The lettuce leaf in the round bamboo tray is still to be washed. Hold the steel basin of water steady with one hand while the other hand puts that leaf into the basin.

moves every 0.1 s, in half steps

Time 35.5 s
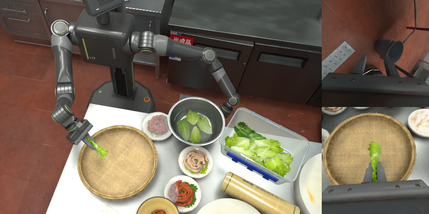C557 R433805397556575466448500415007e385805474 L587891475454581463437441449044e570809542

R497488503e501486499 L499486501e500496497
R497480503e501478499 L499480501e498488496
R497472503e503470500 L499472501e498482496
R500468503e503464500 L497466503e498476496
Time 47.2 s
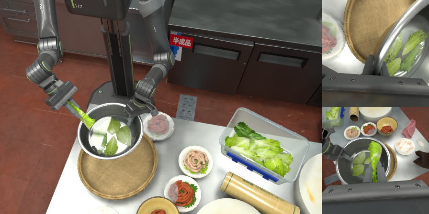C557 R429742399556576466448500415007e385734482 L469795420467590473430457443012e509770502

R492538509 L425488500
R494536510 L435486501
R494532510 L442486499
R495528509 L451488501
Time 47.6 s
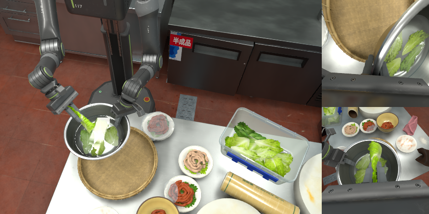C557 R428750400556575466448500415007e385739485 L456795420467590473430457443012e495773501

R493522507 L459488501
R495516509 L472486502
L485486502
hold
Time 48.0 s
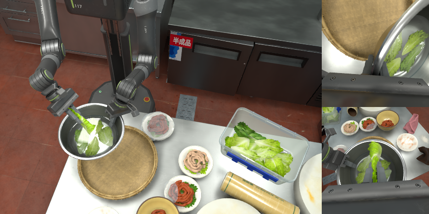C557 R427754400556576466448500415007e385741486 L451795420466590473430457443012e489773501

hold
R499496504
L497488503
hold
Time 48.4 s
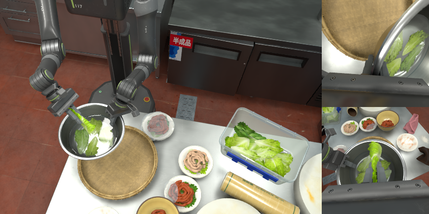C557 R427754400556576466448500415007e385741486 L451795420466590473430456443012e489773501

L495488503
L493486502
hold
hold
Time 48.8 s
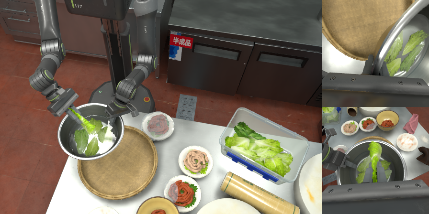C557 R427754400556576466448500415007e385741486 L451795419466590473430456443012e489773500

hold
R497518506
R497542506
R499560507
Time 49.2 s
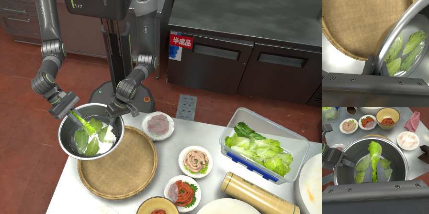C557 R427760400556576466448500415007e385743487 L451795420466590473430456443012e489773500

R499568507
R499572507 L497488503
R499568507
R499560507
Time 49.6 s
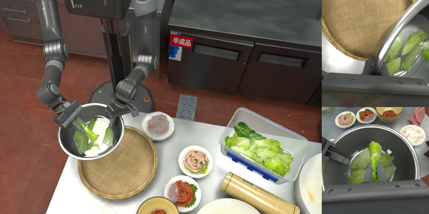C557 R427776400556576466448500415007e386747491 L451795419466590473430456443012e489773500

R497552506
R497544506
R497534506
R499516504
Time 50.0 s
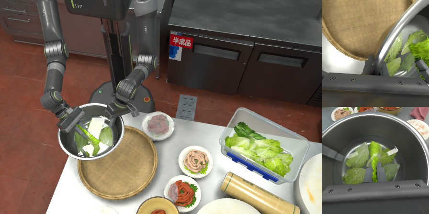C557 R427785400556576466448500415007e386749492 L451795419466590473430456443012e489773501

R499502504500502500500
hold
hold
hold
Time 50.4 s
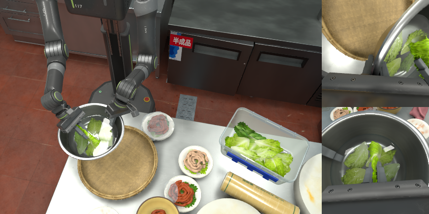C557 R427786400556576466447500415007e386749493 L451795419466590473430456443012e489773500

hold
R499494507
hold
hold
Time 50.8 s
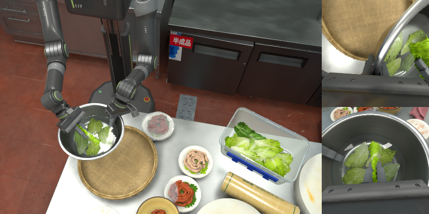C557 R427785400556576466447500415007e386749493 L451795419466590473430456443012e489773500

hold
R497496506500500500540
R497496506500500500540
R497496506499500499540
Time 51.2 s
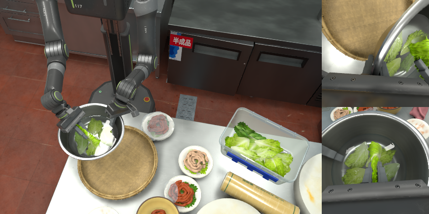C557 R427785400556576466447500415016e386749493 L451795419466590473430456443012e489773500

R497496506499500499540
R497496506499500501540
R497496506499500501540
R500496506500500500533
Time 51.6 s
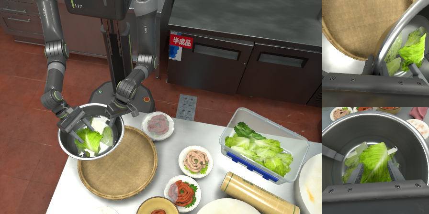C557 R427785400555576465447500415059e386749493 L451795419466590473430456443012e489773500

hold
hold
hold
R496492507
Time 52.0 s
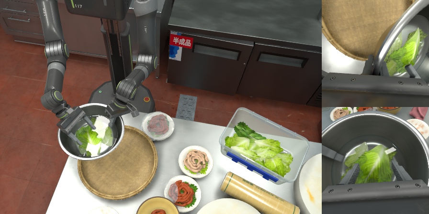C557 R427785400556576465447500415080e386749493 L451795419466590473430456443012e489773500

R485468514
R473442521
R461422529
R454412534
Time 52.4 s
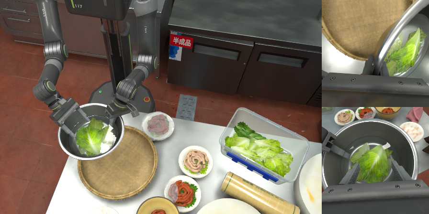C557 R421772404555576465447500415080e384752494 L451795419466590473430456443012e489773500

R447412536
R445416537
R447426536
R451436534
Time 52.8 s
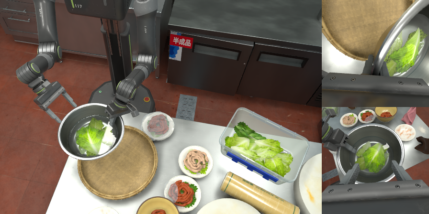C557 R409756412555576465447500415080e377752494 L451795419466590473430456443012e489773500

R458448529
R465462525
R480478517
hold
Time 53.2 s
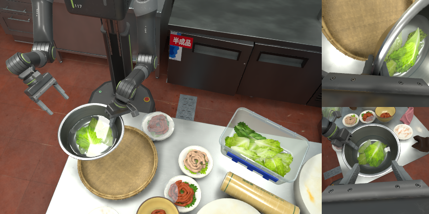C557 R404749415555576465447500415080e371752493 L451795420466590473430456443012e489773500

hold
hold
hold
hold
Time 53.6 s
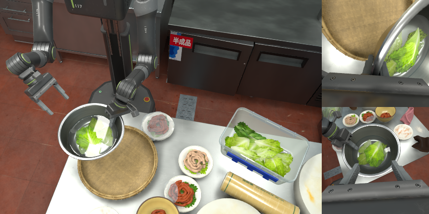C557 R404749415555576465447500415080e370752493 L451795419466590473430456443012e489773500

R497498503
hold
hold
hold
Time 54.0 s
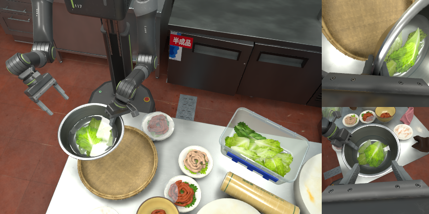C557 R404749415556576465447500415080e370751493 L451795419466590473430456443012e489773500

L514488505
L534486507
L547486507
L550486504
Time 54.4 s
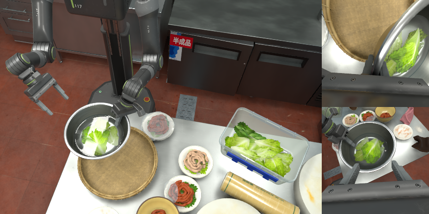C557 R404749415556576465447500415080e370752493 L459794420466590473430456444012e496773501

L553488504
L557490505
L563488505
L567486506
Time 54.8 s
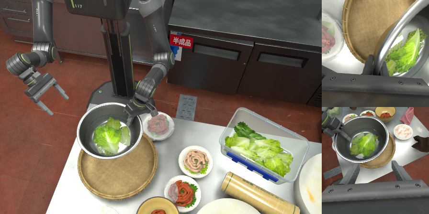C557 R404749415556576465447500415080e370752493 L470795420465590473430456444012e509770502

L571486504492498506500
L575488506
L581486505
L587486508
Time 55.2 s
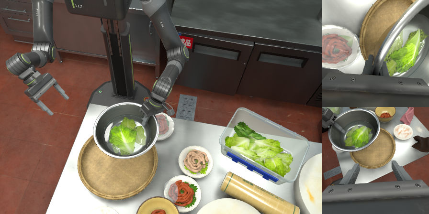C557 R404749415556576465447500415080e370752493 L490794421466590472430456444012e526764505

L588486506
L587486508
L587486511
L586486512
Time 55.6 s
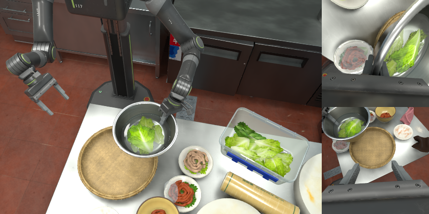C557 R404749415555576465447500415080e370752493 L511794422466590472430456444012e543755509

L586486515
L585486516
L586488521
L585488525
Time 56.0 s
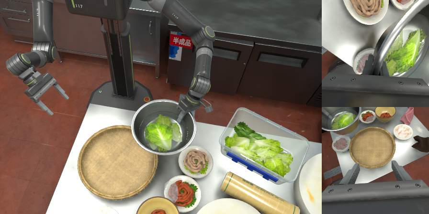C557 R404749415555576465447500415080e370752493 L530794426466590472430456444012e554744514

L584488529
L580488534
L576488538
L571490544
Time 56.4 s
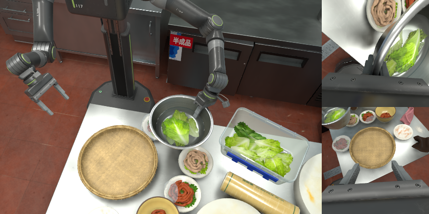C557 R404749415555576465447500415080e370752493 L549794433466590472430456444012e563733521

L564490549
L557490551
L548490554
L543494557
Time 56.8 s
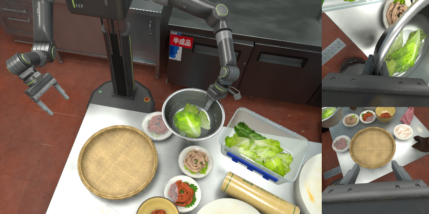C557 R404749415555576465447500415080e370752493 L561794442466590471430456444012e569724528

L536502556
L530512551
L521524540
L513534530
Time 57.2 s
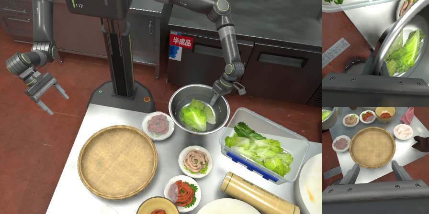C557 R404749415555576465447500415080e370751493 L569801453467590472430456444012e570721534

L505538521
L499538513
L496534507
L495532506
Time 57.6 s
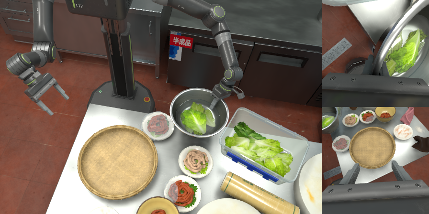C557 R404749415555576465447500415080e370751493 L571812455467590472430457443012e566730534

L495528503
L495524503
L495520503
L496518502
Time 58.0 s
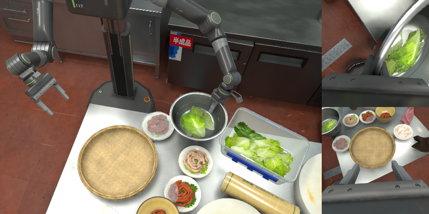C557 R404749415555576465447500415080e370751493 L571820455467590472430457443012e562737532

L496514502
L494510500
L493506502
L493504502
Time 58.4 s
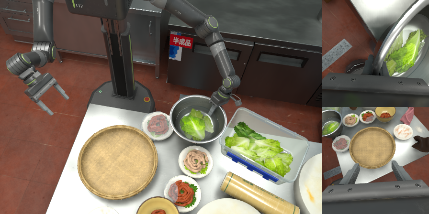C557 R404749415555576465447500415080e370751493 L571825455467590472430457443012e559742529

L494500500
L493496502
L493494502
hold
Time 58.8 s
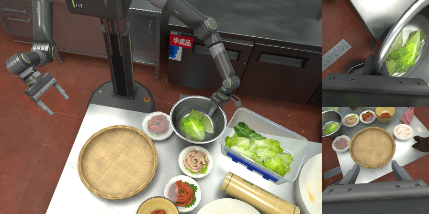C557 R404749415556576465447500415080e370751493 L571826454466590471430456444012e558743528

hold
hold
hold
L499488504493500507500
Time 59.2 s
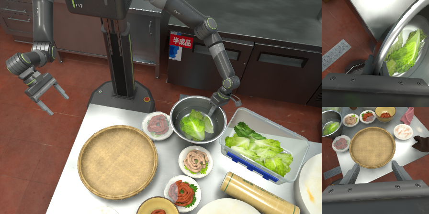C557 R404749415555576465447500415080e370751493 L571827454466589471430455444012e558743528

hold
hold
L496488502
L499488504
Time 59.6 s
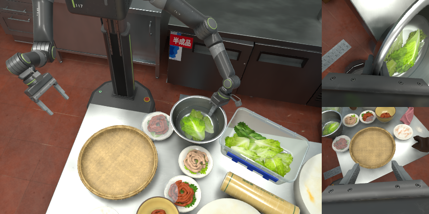C557 R404749415555576465447500415080e370751493 L572827454466589471430455444012e558743528

hold
hold
hold
hold
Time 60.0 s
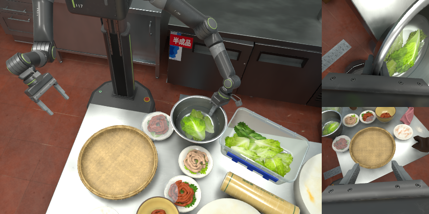C557 R404749415555576465447500415080e370751493 L572827455466589471430455444012e559743528

L493496502500500500538
hold
hold
hold
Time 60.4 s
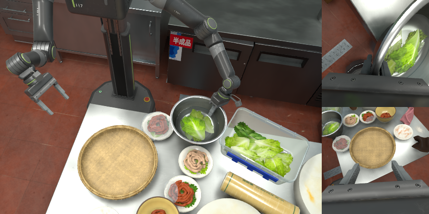C557 R404749415556576465447500415080e370751493 L571826454467590472430456443024e558743528

L496498504
hold
hold
hold
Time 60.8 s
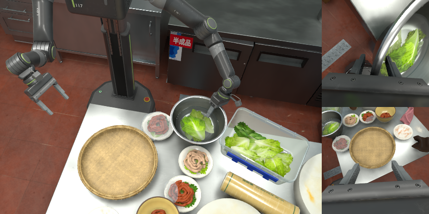C557 R404749415555576465447500415080e370751493 L571826454466589471430455444050e558743528

L500492506
L503478508503500500500
L508460512
L514444518
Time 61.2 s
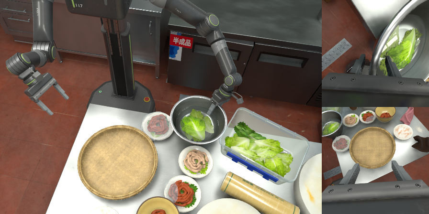C557 R404749415556576465447500415080e370751493 L573821456466590472430456443050e561740530

L523432523
L527426527
L526426525
L521432521
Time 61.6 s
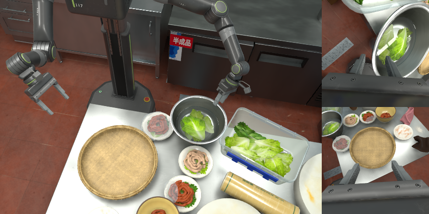C557 R404749415556576465447500415080e370751493 L579805461466590472430456443050e569725536

L517442517
L515452516
L511464512
hold
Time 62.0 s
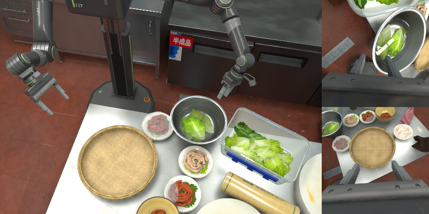C557 R404749415556576465447500415080e370751493 L582797463466590472430456443050e572713538

L499494504
hold
hold
hold
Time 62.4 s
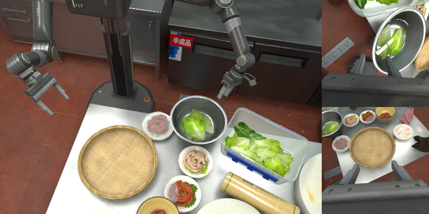C557 R404749415555576465447500415080e370751493 L582797463466590472430456443050e573712538

hold
L500498506
hold
hold
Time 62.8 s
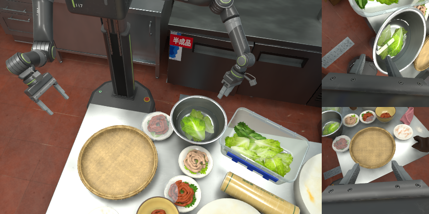C557 R404749415556576465447500415080e370751493 L582797464466590472430456443050e573712538

hold
hold
hold
hold
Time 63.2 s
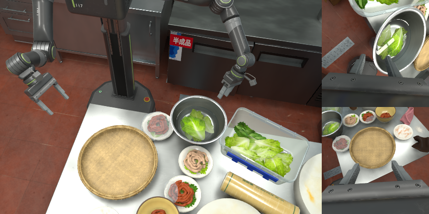C557 R404749415556576465447500415080e370751493 L582797464466590472430456443050e573712538

hold
hold
hold
hold
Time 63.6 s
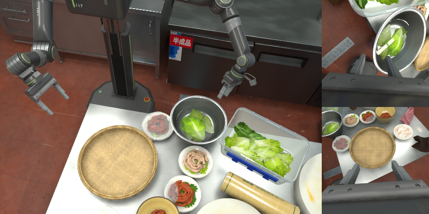C557 R404749415556576465447500415080e370751493 L582797464466590472430456443050e573712538

hold
hold
hold
hold
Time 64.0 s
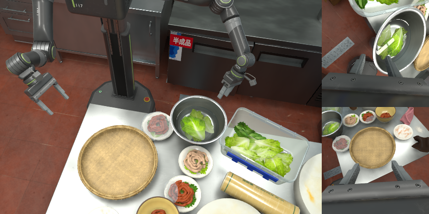C557 R404749415556576465447500415080e370751493 L582797464466590472430456443050e573712538

done
